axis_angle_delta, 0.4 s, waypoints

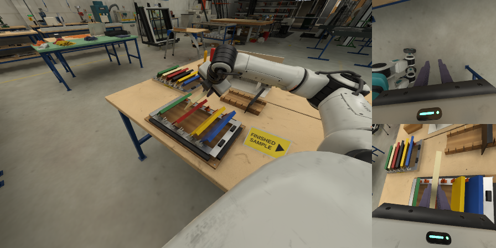R 532 -442 189, 55 -37 -75, -83 -23 -50, 17. L 391 350 168, 0 0 -100, 97 22 0, 29. Base. Head -34 43. Camera 138 -47 488, 60 -41 -68, -57 -82 0

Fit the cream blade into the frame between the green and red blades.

right position: 4.8 6.7 -4.3; rotation: 0.32 -0.94 0.08 4.5; gripper: 0.0
left position: 0.0 0.0 0.0
base: 0.0 0.0 0.0
head: 0.1 0.0
